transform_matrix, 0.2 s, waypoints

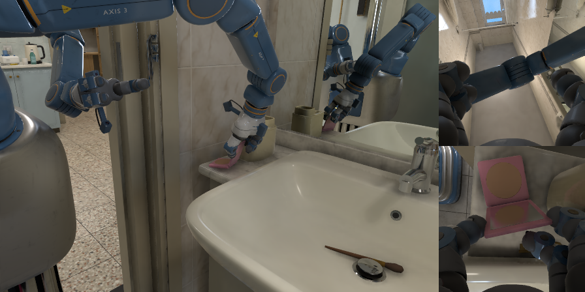R 607 -164 912, 7 38 -92, 99 9 11, 46, tips 0 -36 115, 15 43 118, -15 22 113. L 290 -116 1098, 18 -95 24, 98 19 0, 81, tips 0 52 116, 15 -51 117, -15 -51 117. Camera -6 -704 1196, 66 67 -33, 72 -69 2
right matrix: -0.119 0.991 0.065 0.607 0.921 0.085 0.379 -0.164 0.370 0.105 -0.923 0.912; gripper: 0.046; thumb: 0.000 -0.036 0.115; index: 0.015 0.043 0.118; middle: -0.015 0.022 0.113
left matrix: 0.045 0.983 0.180 0.290 -0.237 0.185 -0.954 -0.116 -0.970 0.000 0.241 1.098; gripper: 0.081; thumb: 0.000 0.052 0.116; index: 0.015 -0.051 0.117; middle: -0.015 -0.051 0.117

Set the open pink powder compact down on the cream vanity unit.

right matrix: -0.107 0.993 0.040 0.609 0.883 0.077 0.463 -0.169 0.456 0.085 -0.886 0.903; gripper: 0.031; thumb: 0.000 -0.020 0.109; index: 0.012 0.019 0.111
left matrix: 0.045 0.983 0.179 0.290 -0.237 0.185 -0.954 -0.117 -0.970 0.001 0.242 1.098
